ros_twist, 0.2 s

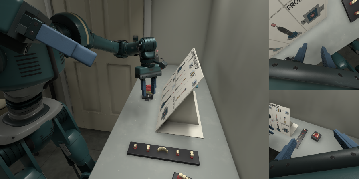R 412 -164 420, 71 43 -56, 62 -75 21, 110. L 389 278 126, 10 -14 -98, -61 -79 5, 41. Base. Camera 603 -406 504, -34 82 -45, 93 38 -1

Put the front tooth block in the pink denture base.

right_twist: {linear: {x: 0.000, y: 0.000, z: 0.000}, angular: {x: 0.00, y: 0.00, z: 0.00}}
right_gripper: {position: 0.110}
left_twist: {linear: {x: 0.092, y: -0.189, z: -0.001}, angular: {x: -0.05, y: -0.06, z: -0.61}}
left_gripper: {position: 0.050}
cmd_vel: {linear: {x: 0.000, y: 0.000}, angular: {z: 0.00}}
